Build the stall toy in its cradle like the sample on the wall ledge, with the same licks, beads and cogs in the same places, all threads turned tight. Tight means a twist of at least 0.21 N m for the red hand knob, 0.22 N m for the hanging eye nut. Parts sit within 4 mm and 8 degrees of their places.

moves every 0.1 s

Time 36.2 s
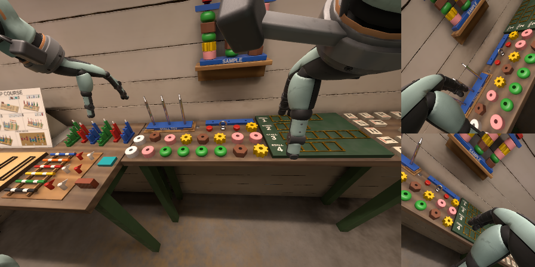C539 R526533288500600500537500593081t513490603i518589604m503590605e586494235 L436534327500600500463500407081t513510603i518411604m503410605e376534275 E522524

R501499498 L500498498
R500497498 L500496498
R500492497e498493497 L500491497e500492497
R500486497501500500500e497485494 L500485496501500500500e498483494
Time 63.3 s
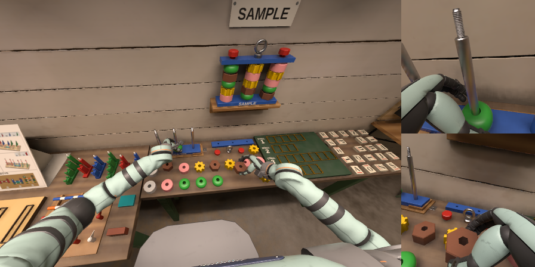C548 R541638323443582507512500599043t513510605i517566605m503566605e610609237 L465645356543582538565500424061t513498605i518424605m504424605e409611269 E494546

R459467514500506500500 L497479484500501500500
R459468515500506500500 L498483475500503500500
R459469515500506500500 L498488464500504500500
R459470515500505500500 L501491459500504500500e485505477
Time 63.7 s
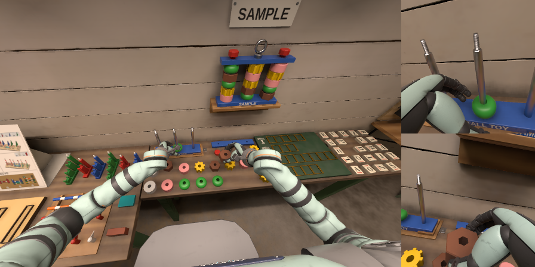C548 R523624330444582512521500598043t513510605i517566605m503566605e594619252 L465639344545582536562501422061t513498605i518424605m504424605e403612263 E494546

R459470515500505500500 L506496459500506499500
R459471516501506500500 L511505464499507499500
R459472518501506500500 L514515470499507500500
R461475523500506500500 L513520478500506500500e498504489
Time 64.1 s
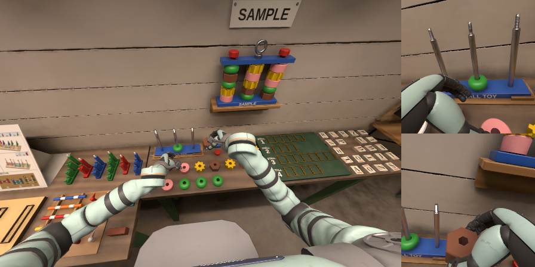C548 R505613339445582517529500596043t513510605i517566605m503566605e573622270 L470643330548582531554500416061t513498605i518424605m504424605e400615255 E494546

R463478528500507500500e459487539 L510518486500505500500
R467483533500507500500e472479540 L506512493500503500500
R472488536501506500500e483474539 L503505497
R479492533501505501500e491474533
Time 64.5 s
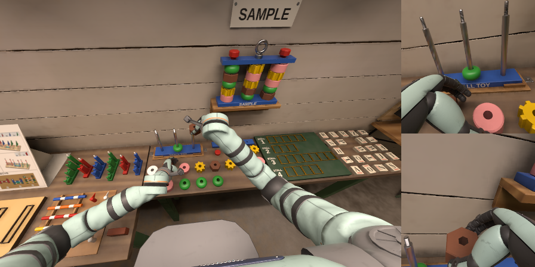C548 R491607353447582522538500592043t513510605i517566605m503566605e559613287 L472648327549582529551500414061t513498605i518424605m504424605e400615252 E494546

R487495526501504501500e493481523
R494497516e494489512
R499498506500501500500e498496504
hold
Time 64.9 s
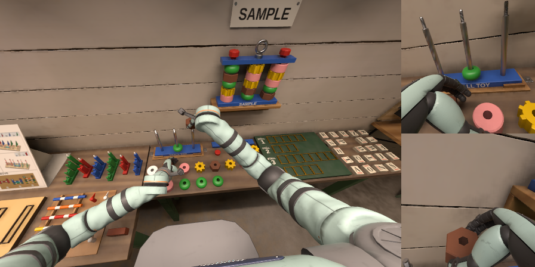C548 R488606360448582524541500591043t513510605i517566605m503566605e556608293 L472648327549582529551500414061t513498605i518424605m504424605e400615252 E494546

hold
Rt501523495
hold
hold
R502499499 L501498499
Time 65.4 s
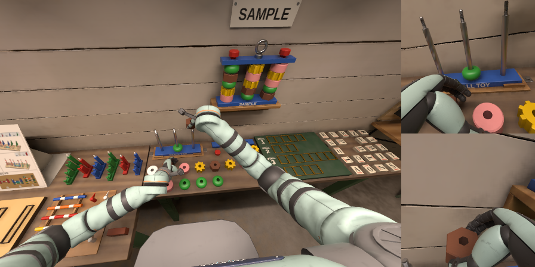C548 R488606360448582524541500591043t513510604i517566605m503566605e556608293 L472648327549582529551500414061t513498605i518424605m504424605e400615252 E494546

R502499499
hold
hold
R502505499 L506508502
R502512499 L512517504
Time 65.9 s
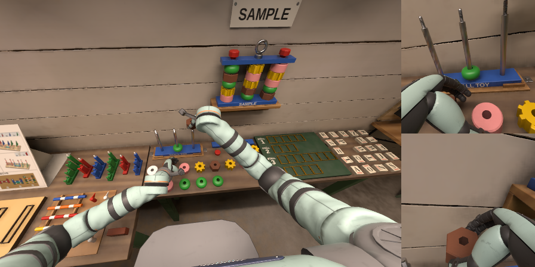C548 R489607360448582524541500591043t512510604i517566605m503566605e557608293 L473649327549582529551500414061t513498605i518424605m504424605e402616253 E494546

R502516500 L513518504
R502518500 L511515504
R501522498 L506508502
R501525498
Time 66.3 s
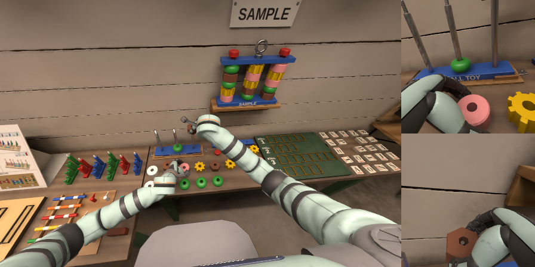C548 R489616360448582524541500591043t513510604i517566605m503566605e559611290 L477656329549582529551500414061t513498605i518424605m504424605e406618254 E494546

R500531499500499500500e510504495
R501537499e510504494
R501540499e507505492 L501499499
R501540499e504505492
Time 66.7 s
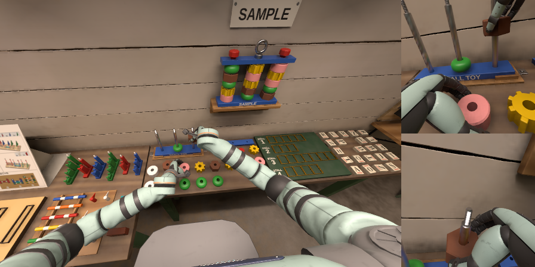C548 R489633360448582523541500591043t512510604i517566605m503566605e563613287 L477656329549582529551500414061t513498605i518424605m504424605e406618254 E494546

R501538499e502505494
R501534499e500504495
R500525498e499503496
R500516498e499502498
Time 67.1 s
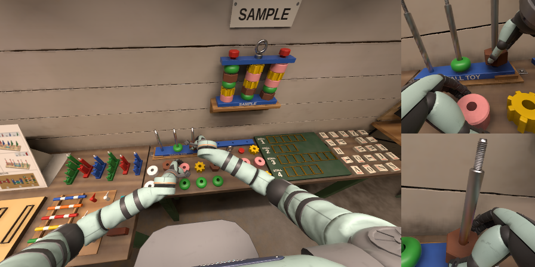C548 R489648360448582523541500591043t512510604i517566605m503566605e563615285 L477656329549582529551500414061t513498605i518424605m504424605e406618254 E494546

R501508499
hold
hold
hold
Rt500512499i500492499m500496499 Lt500496500i500505500m500505500
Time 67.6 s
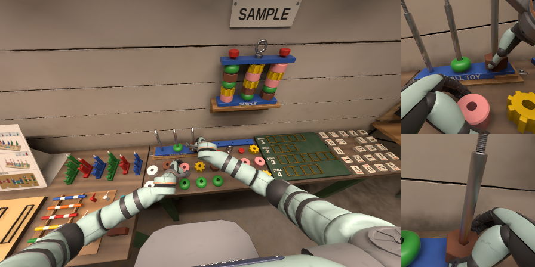C548 R489650360448582523541500591043t513510604i517566605m503566605e563615285 L477656329549582529551500414061t513498605i518424605m504424605e406618254 E494546

Rt499500500i500499500m500499500
Rt500499500i500501500m500501500 Li500505500m500505500
Rt500499500i500502500m500502500 Lt500496500i500505500m500505500
Rt500499500i500502500m500503500 Li500505500m500505500
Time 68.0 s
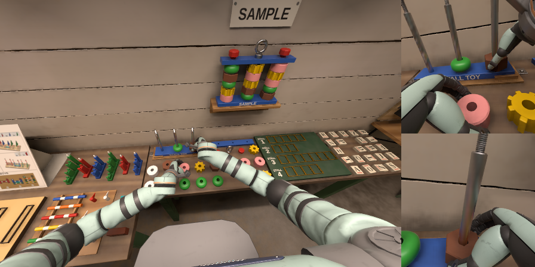C548 R489650360448582523541500591047t512507604i517567605m503567605e563615284 L477656329549582529551500414051t513493605i518430605m504430605e406618254 E494546

Rt500498500i500503500m500503500 Lt500496500i500505500m500505500
Rt500495500i500507500m500506500 Lt500498500i500502500m500501500
Rt500496500i500506500 Lt500489499i499506499m500503499
Rt500498500 Lt501480497i499511498m500506498
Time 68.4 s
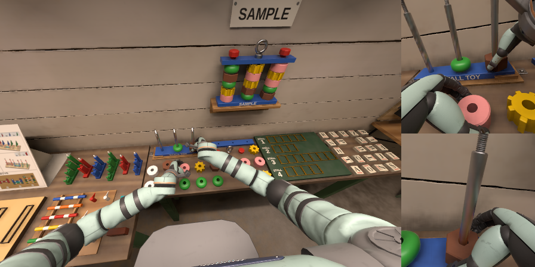C548 R489650360448582523541500591057t512504604i517573605m503573605e563615284 L477656329549582529551500414047t513492605i518433605m504432606e406618254 E494546

Lt501478496i499513498m500507498
R501492497t500501500 L499491500t502477496i500515497m500509498e497496504
R503481495 L498479501m500510498e495495506
R507477492500499500500 L494466504500499500500e494494507
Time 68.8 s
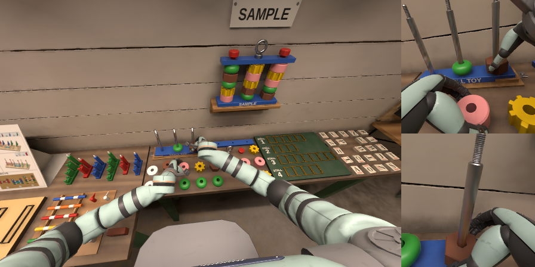C548 R490647359448582523541500591058t512504604i517574605m503574605e564615284 L477652329549582529551500414044t513490604i518434605m503433605e405617255 E494546

R512482489500497500500 L487456508500498500500e492492509
R520489485500494500500 L483451511500497500500e491489511
R530495479500489500500 L481450512500497500500e492488513
R538500473500486500500 L480449514500496500500e493487515
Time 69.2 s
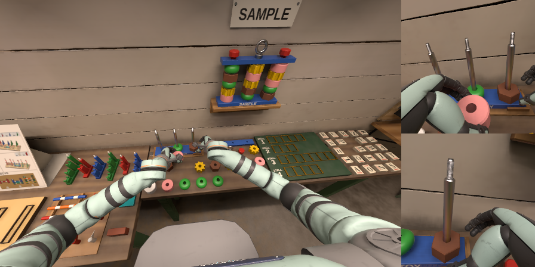C548 R499642352446582518532500595057t512504604i517574605m503574605e577614281 L470632334548582531554499416044t513490605i518434605m503433605e402613259 E494546

R541504470500485500500 L479450515500496500500e494486517
R541507469500484501500 L478452517501496501500e494484518
R540509469500484501500 L475454519501496501500e493482519
R534509473500486500500 L470462523500495500500e491480517
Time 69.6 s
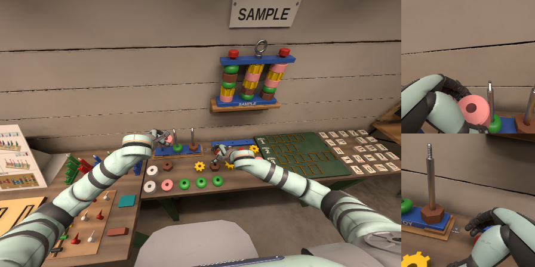C548 R515645339443582506509499600057t512504604i517574605m503574605e600607272 L459612342546582534559500420044t513490605i518434605m503433605e398606267 E494546

R525508480499489500500 L467475528500495500500
R515505488499493500500 L468487528500496500500
L474496523501497500500
L484500514501498500500
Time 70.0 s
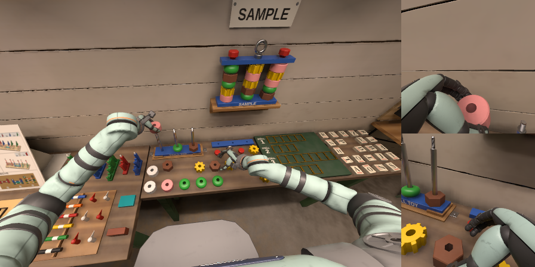C548 R523648333442582499498500600057t512504604i517574605m503574605e609600269 L446606354544582536564499423044t513490605i518434605m503433605e394599270 E494546

R500498499
L499498499
L500498498
hold
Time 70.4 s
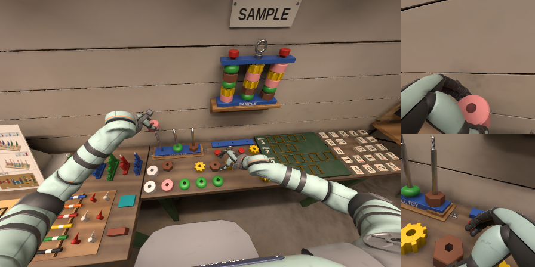C548 R523647333442582499498500600057t512504604i517574605m503574605e609600269 L445606355544582537565500424044t513490605i518434605m503433605e394599270 E494546

hold
hold
R498499499
L500499498
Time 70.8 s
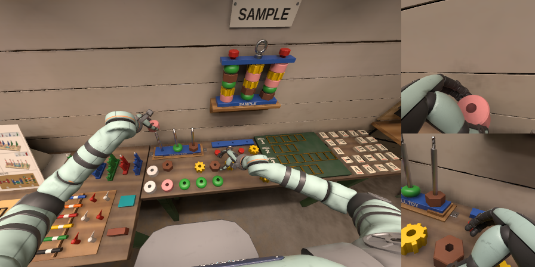C548 R523648333442582499498500600057t512504604i517574605m503574605e609600269 L445606355544582537565500424044t513490605i518434605m503433605e394599270 E494546

hold
hold
hold
R494508499 L500505500
R488516499 L500512501
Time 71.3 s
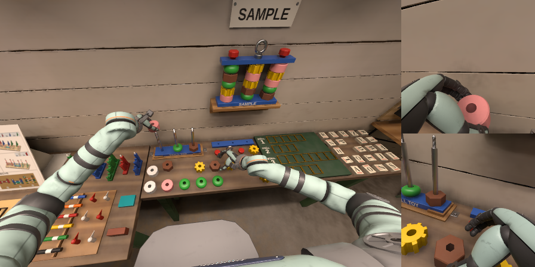C548 R521649333442582499498500600057t512504604i517574605m503574605e607602269 L445607356544582537565500424044t513490605i518434605m503433605e394600270 E494546

R487518499501499500500 L499516500
R489515498 L499519499
R493508498 L500522498
L500525498e500506493
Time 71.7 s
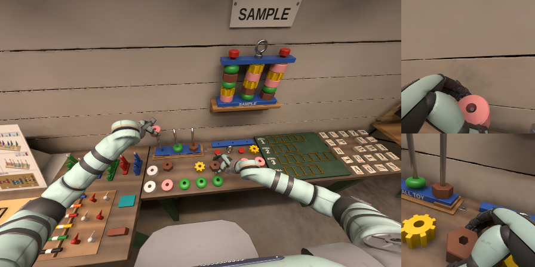C548 R517656333442582499498500600057t512504604i517574605m503574605e603607268 L445616356544582537564500424044t513490605i518434605m503433605e395603267 E494546

R500499499 L500531499e501507492
L500537499e504510490
L500540499e505511490
L500541498e506511491
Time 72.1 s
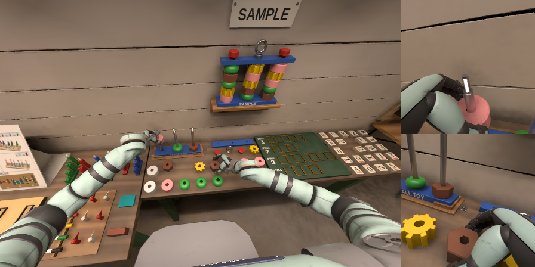C548 R517656333442582499498500600057t512504604i517574605m503574605e602607268 L445633356544582537564500424044t513490605i518434605m503433605e396607263 E494546

L500538498e507510493
L500533499e507508495
L499524499e506506497
L500517498e504504498
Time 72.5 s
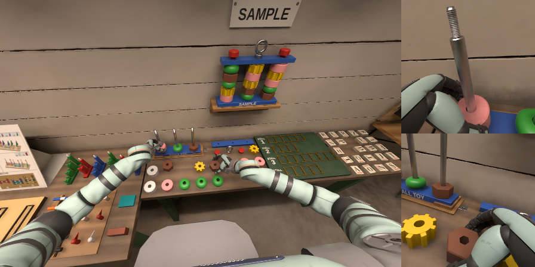C548 R517656333442582499498500600057t512504604i517574605m503574605e602607268 L445648356544582537564500424044t513490605i518434605m503433605e398610260 E494546

L500508498
hold
Lt500477496
hold
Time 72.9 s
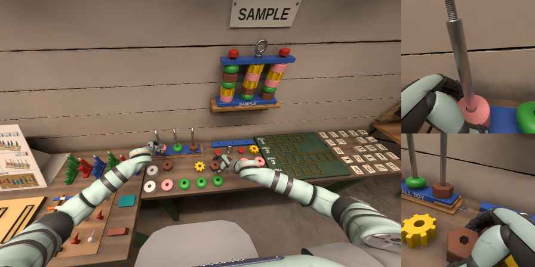C548 R517656333442582499498500600057t512504604i517574605m503574605e602607268 L445650356544582537564500424044t513490605i518434605m503433605e399611260 E494546

Rt500503500i500497500m500497500 Lt500483498i499511499m501507499
Rt500505500i500495500m500495500 Lt500494500i500504500m500502500
Rt500505500i500495500m500495500 Lt501501500i500499500m500499500
Rt500505500i500495500m500495500 Lt501501500
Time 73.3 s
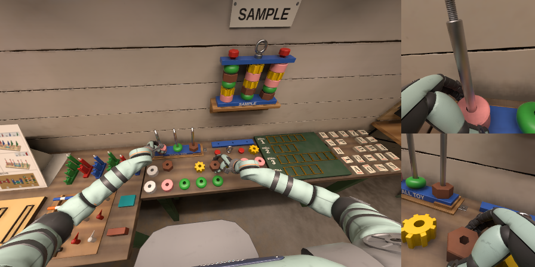C548 R517656333442582499498500600049t512508604i517570605m503570605e602607268 L445650356544582537564500424047t513492605i518433605m503432605e399611260 E494546

Rt500505500i500495500m500495500 Lt500501500i500498500m500498500
Rt501500500i500495500m500498500 Lt500502500i500498500m500498500
Rt501505500i500498500 Lt500505500i500494500m500495500
Rt501514498i500493499m500497499 Lt500505500i500493500m500493500
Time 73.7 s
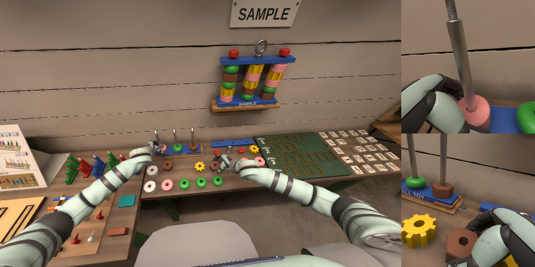C548 R517656333442582499498500600046t513509604i517567605m503567605e602607268 L445650356544582537565500424055t513496605i518428605m503428605e399611260 E494546

Rt501523496i500488498m500494498 Lt500503500
Rt501523496i500487498m500493499 Lm500497500
R500496499t501523496i500485498m500491499
R498486500
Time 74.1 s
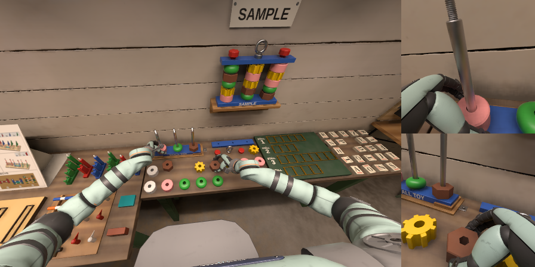C548 R517655333442582499498500600043t512511604i518567605m503567605e603607268 L445650356544582537565500424061t513498605i518425605m503424605e399611260 E494546

R494474501500502500500m501491498 L500498500
R486464502500504500500e494498512 L500497500
R477458504500506500500e485502517 L499495498
R472455506500508500500e475506520 L498485495
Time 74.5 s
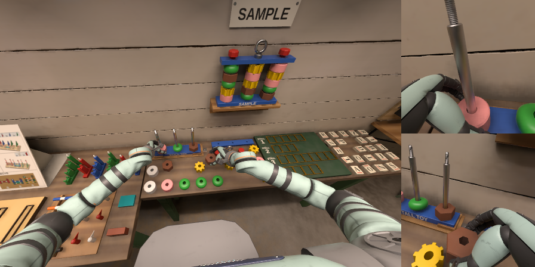C548 R509640335443582503505500600043t512511604i518566606m504567605e600606273 L444649355544582537565500424061t513498605i518425605m503424605e398611260 E494546

R469454507500509500500e468508523 L497476491
R469455507500509500500e463506526 L496476481
R468456508500509500500e458504527 L498481470500501500500
R467456510500509500500t503523495e453500528 L506487460500502500500
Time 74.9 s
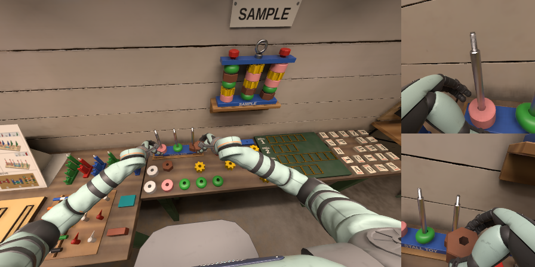C548 R496620339443582510519500598043t512511604i518566606m504567605e584609283 L444640346544582537564500423061t513498605i518425605m503424605e394610254 E494546

R466459512500509500500e449496528 L515493453500503500500
R464465517500510499500e446492526 L525500452
R461472521501510499500e445488523 L532505454500502500500
R460482525501509500500e450483520 L535508457500503500500
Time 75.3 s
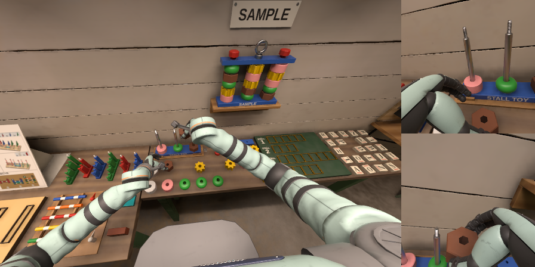C548 R479607348446582518533500595043t513511604i518567606m504567605e561606295 L455641326545582536561501421061t513498605i518425605m503424605e395615243 E494546

R462491526500509500500e461475522 L537511459
R471496522501507500500e472476518 L537512461499502499500
R481499516501505500500e481485510 L536512465499503500500
R491499508 L530509472500502500500
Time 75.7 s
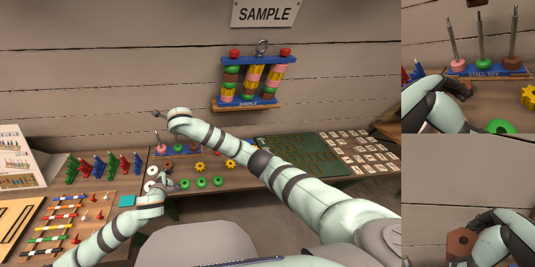C548 R467606357448582523541500591043t513511604i518567606m504567605e547597302 L471646310546582534559500419061t513498605i518425605m503424605e404622233 E494546

L521506480500501500500
L512503489
hold
hold
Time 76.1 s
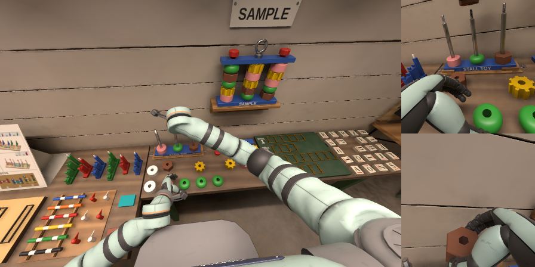C548 R467606358448582523541500591043t513511604i518567606m504567605e546596303 L474647306546582533558500419061t513498605i518425605m503424605e408625230 E494546

hold
hold
hold
R502498498
hold
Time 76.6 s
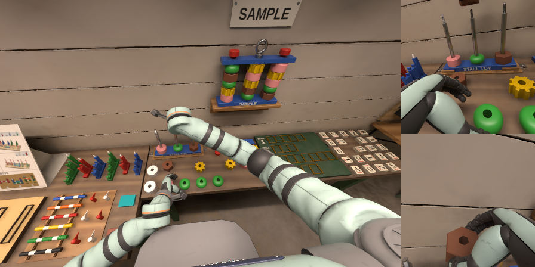C548 R467606358448582523541500591043t513511604i518567606m504567605e546596302 L474647306547582533558500419061t513498605i518425605m503424605e408624229 E494546

hold
hold
R502505500 L506508503e501499506
R503513500 L511517506e505501510
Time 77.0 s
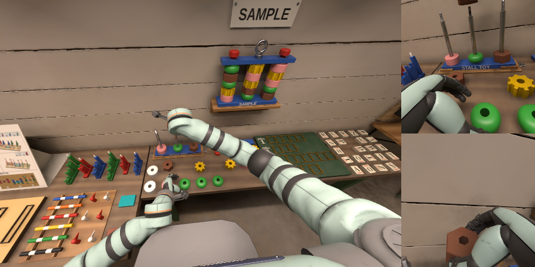C548 R468608358448582523541500591043t513511604i518567606m504567605e547597302 L476651307547582533558500419061t513498605i518425605m503424605e409625231 E494546

R503518499 L511518507
R502520499 L510515506
R501523499 L507508503
R501527499
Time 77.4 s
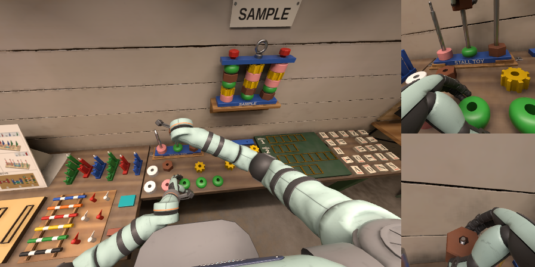C548 R468618358448582523541500591043t513511604i518567606m504567605e548600300 L479656310547582533558500419061t513498605i518425605m503424605e411626233 E494546

R500534498e504507495
R501539499e504507495
R501540499e502507494
R501536499e500506494
